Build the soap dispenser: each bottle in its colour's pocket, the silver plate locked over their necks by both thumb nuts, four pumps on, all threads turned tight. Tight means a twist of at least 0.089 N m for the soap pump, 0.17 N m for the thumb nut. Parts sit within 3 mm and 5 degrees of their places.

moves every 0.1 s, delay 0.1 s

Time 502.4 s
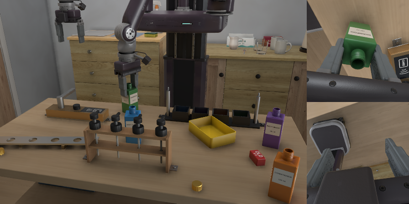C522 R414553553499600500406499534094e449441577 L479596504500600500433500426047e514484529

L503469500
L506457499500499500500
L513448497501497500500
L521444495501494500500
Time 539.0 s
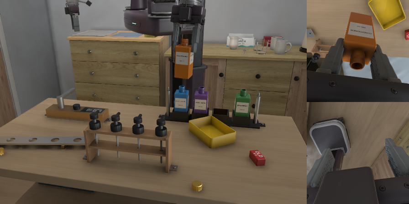C522 R393553651499600500464499593094e435441641 L530547464488597479589501454047e524433512

L558514524500553499500
L557523524500555499500
L550536522500555499500
L541547519500552499500
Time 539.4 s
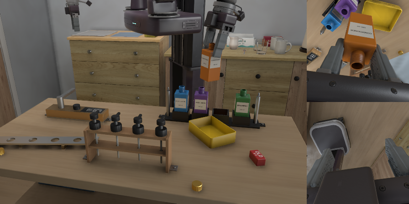C522 R394553651499600500464499593094e435441641 L554554473477597492532500405047e539441510

L527554513499542499500
L514554508499530499500
L505542504500517498500
L501527501
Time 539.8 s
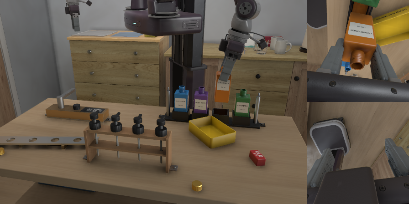C522 R394553651499600500464499593094e435441641 L564576478476597505479500402047e554458501

L500512500
hold
hold
hold
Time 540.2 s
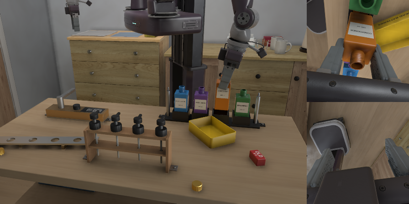C522 R394553651499600501464499593094e435441641 L564581478477597506476500403047e555464498

hold
hold
L499500500
hold
L499500500
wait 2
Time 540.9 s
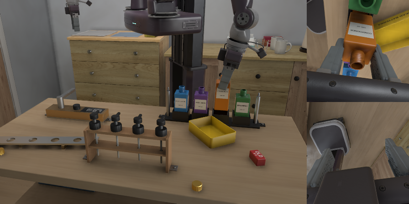C522 R394553651499600501464499593094e435441641 L564581478477597506476500403047e555464498

L500500501
L500504501
L500509502499500500500
L499515502
L499518501
